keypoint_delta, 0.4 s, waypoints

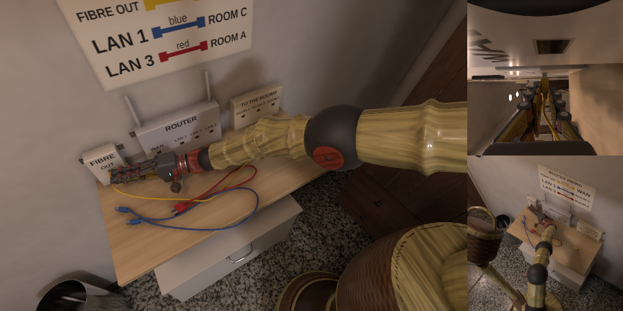R -350 563 369, -97 3 -22, 2 100 2, 12. Camera 624, -1 78 62, 100 1 0

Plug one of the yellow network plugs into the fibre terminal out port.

R489500512499512509498490509
